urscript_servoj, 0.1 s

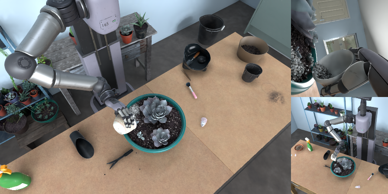R joints 88 58 42 124 -35 76 -78, 493 -180 917, 71 -27 -65, 70 34 63, 81, tips 12 -5 104, 18 92 100, 3 86 106, -10 88 102. Torso joints 827. Camera 826 -308 1644, -44 32 -84, 59 81 0
servoj([1.5348, 1.0066, 0.7310, 2.1557, -0.6031, 1.3332, -1.3588])
rq_move(0)
set_thumb([0.012, -0.005, 0.104])
set_index([0.018, 0.092, 0.100])
set_middle([0.003, 0.086, 0.106])
set_ring([-0.010, 0.088, 0.102])
set_torso([0.827])

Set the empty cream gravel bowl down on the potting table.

servoj([1.5435, 0.9713, 0.7365, 2.1165, -0.5772, 1.3301, -1.3902])
rq_move(46)
set_thumb([0.010, 0.016, 0.105])
set_index([0.017, 0.081, 0.103])
set_middle([0.004, 0.065, 0.106])
